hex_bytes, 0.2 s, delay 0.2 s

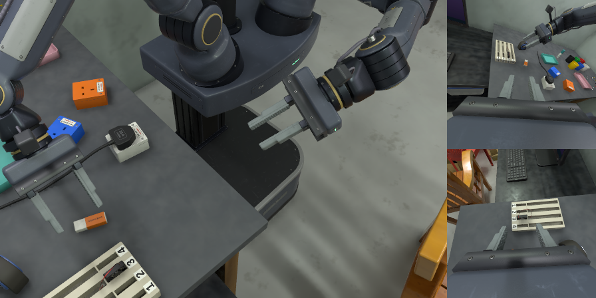R -241 621 341, 45 74 -50, -75 0 -66, 62. L 66 551 453, -85 43 -31, -45 -30 84, 30. Camera 764, 0 80 61, 100 0 0

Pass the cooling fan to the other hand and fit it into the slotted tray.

done
